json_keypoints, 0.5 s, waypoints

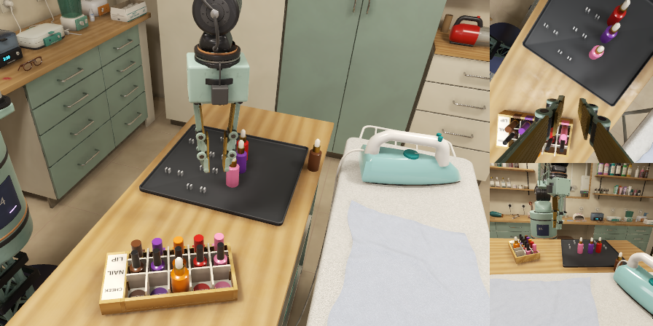R 684 142 192, 0 -2 -100, 89 45 -1, 32. Camera 956 -569 729, -22 78 -58, 95 30 4
{"arm": {"points": [684.2, 144.9, 311.6, 660.8, 130.8, 191.9, 707.5, 154.1, 191.4]}}

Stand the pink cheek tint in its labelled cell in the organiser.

{"arm": {"points": [676.1, 294.2, 273.0, 652.5, 282.3, 153.1, 699.0, 305.7, 152.9]}}
